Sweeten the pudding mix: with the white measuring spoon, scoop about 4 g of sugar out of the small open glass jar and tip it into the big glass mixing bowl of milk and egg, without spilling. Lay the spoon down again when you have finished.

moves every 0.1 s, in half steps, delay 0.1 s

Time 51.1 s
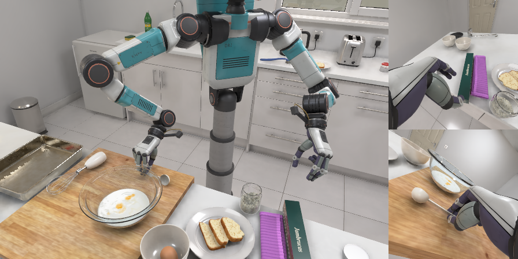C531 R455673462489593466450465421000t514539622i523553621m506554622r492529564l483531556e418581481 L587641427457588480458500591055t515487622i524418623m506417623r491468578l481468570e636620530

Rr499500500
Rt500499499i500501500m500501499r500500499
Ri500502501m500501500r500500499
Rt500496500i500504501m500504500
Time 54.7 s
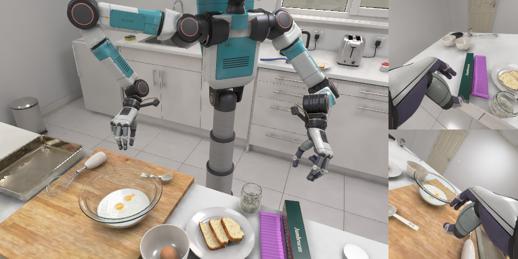C531 R439645467498594465472465410045t515518622i524577623m506577623r491531578l482532569e408539503 L587641427457588480458500591055t515487622i524418623m506417623r491468578l481468570e636620530

hold
hold
hold
hold
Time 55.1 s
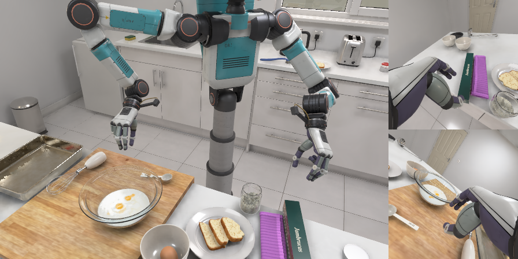C531 R440645467498594465472465410045t515518622i524577623m506577623r491531578l482532569e408539503 L587641427457588480458500591055t515487622i524418623m506417623r491468578l481468570e636620530

hold
hold
hold
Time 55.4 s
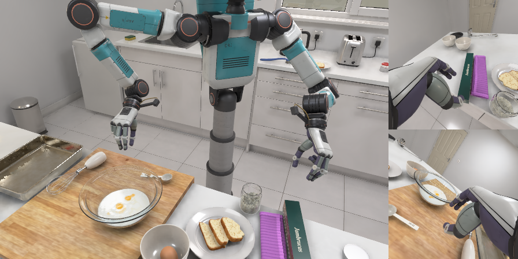C531 R440645467498594465472465410045t515518622i524577623m506577623r491531578l482532569e408539503 L587641427457588480458500591055t515487622i524418623m506417623r491468578l481468570e636620530

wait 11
L500498500
L500500498
done
